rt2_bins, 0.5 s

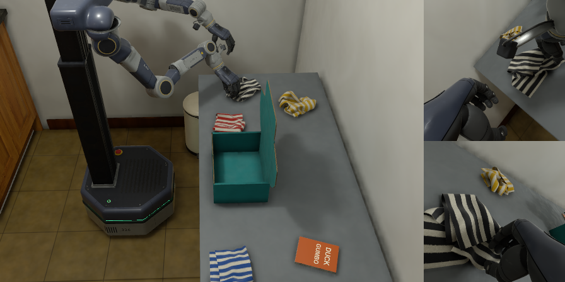R 563 -3 822, 3 -2 -100, 86 -51 3, 21, tips 15 29 124, 21 65 125, 4 65 125, -13 65 122, -27 67 109. L 531 213 908, 9 -3 -100, -94 34 -9, 43, tips 15 -18 124, 21 -75 125, 4 -76 126, -13 -76 122, -28 -78 109. Base. Camera 448 -1612 2044, 1 72 -69, 100 -2 0

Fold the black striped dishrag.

0 128 128 123 128 128 129 200 128 128 128 128 128 128 128 128 128 128 128 128 128 128 128 128 128 128 128 128 128 142 128 128 128 128 128 128 128 128 128 128 128 128 128 128 128 128 128 128
